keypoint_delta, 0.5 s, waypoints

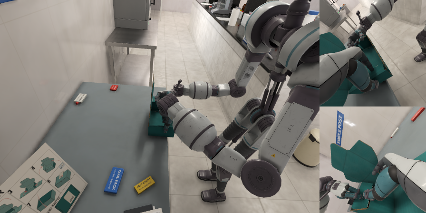R 80 710 917, -4 -5 -100, -100 2 3, 40, tips 28 15 154, 24 97 155, 9 54 90. L 92 727 714, -6 99 -12, -5 -12 -99, 19, tips 22 -29 153, 23 -84 154, 9 -53 89. Base. Camera 1575, 5 63 78, 100 -8 0

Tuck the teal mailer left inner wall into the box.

R500508501503497500494499500t494499499i497505500m500500500 L501536540498471437497485406t500493499i500499500m500500493 B500500500
